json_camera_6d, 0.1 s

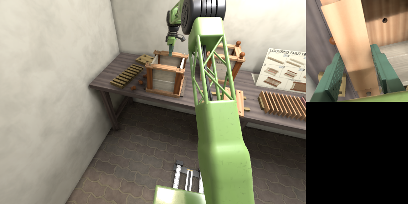R 135 -363 1066, 0 70 71, -28 68 -67, 46. Base. Camera 723, 0 -70 -71
{"arm": {"position": [0.135, -0.363, 1.066], "rotation": [0.959, 0.201, -0.198, -0.282, 0.685, -0.672], "gripper": 0.046}, "base": [0.000, 0.000, 0.000]}

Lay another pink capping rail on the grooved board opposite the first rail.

{"arm": {"position": [0.135, -0.361, 1.068], "rotation": [0.957, 0.206, -0.204, -0.290, 0.683, -0.671], "gripper": 0.063}, "base": [0.000, 0.000, 0.000]}
